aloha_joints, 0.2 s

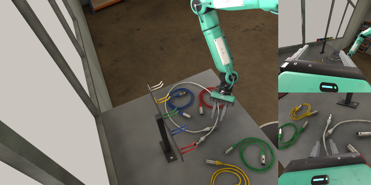R joints -43 65 -33 109 -68 -37 -55, 251 -426 862, 76 4 -65, 5 -100 -1, 33. L joints 18 22 -18 122 -87 63 -41, 482 29 1287, 11 -99 -8, -99 -11 3, 110. Torso joints 881. Camera 862 -234 1882, -44 -49 -76, -53 82 -22
[0.306, 0.386, -0.308, 2.123, -1.526, 1.103, -0.724, 1.00, -0.747, 1.136, -0.571, 1.905, -1.195, -0.640, -0.957, 0.30, 0.881]

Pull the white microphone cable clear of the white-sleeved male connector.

[0.306, 0.386, -0.308, 2.122, -1.525, 1.103, -0.724, 1.00, -0.729, 1.116, -0.577, 1.882, -1.201, -0.623, -0.959, 0.30, 0.881]
